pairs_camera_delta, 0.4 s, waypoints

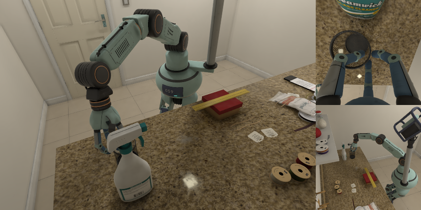R -155 143 580, 11 92 38, -99 10 5, 19, tips 0 -18 147, 15 9 146, -15 9 146. Camera 1441, -5 -79 -61

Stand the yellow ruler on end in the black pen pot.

position x=+8 y=-68 z=-13 rotation rx=-0.1 ry=+0.0 rz=+0.0 grip=+21 thumb thumb_x=+0 thumb_y=-9 thumb_z=+0 index index_x=+9 index_y=+6 index_z=+0 middle middle_x=-10 middle_y=+6 middle_z=+0
